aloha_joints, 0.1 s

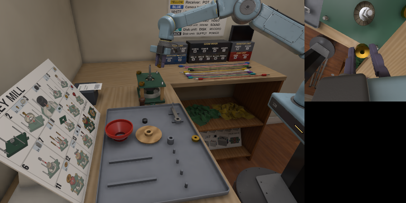R joints 23 58 18 52 -25 79 -91, 738 -149 166, 12 19 -97, 83 -56 0, 27. Torso joints 582. Camera 710 713 451, 8 -86 -50, -100 -9 0
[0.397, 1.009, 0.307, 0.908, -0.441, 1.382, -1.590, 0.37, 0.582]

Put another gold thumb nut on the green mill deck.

[0.408, 1.109, 0.297, 0.689, -0.504, 1.555, -1.758, 0.29, 0.582]
